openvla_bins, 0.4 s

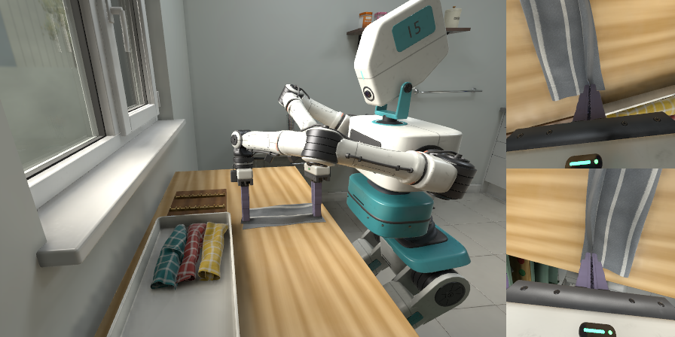R 218 150 924, 4 99 13, -10 -13 99, 2. L -24 162 903, 4 99 13, 9 12 -99, 2. Base. Camera 485, -1 -94 -34

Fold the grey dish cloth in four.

128 129 130 130 128 128 0 128 129 129 131 128 128 0 128 128 128
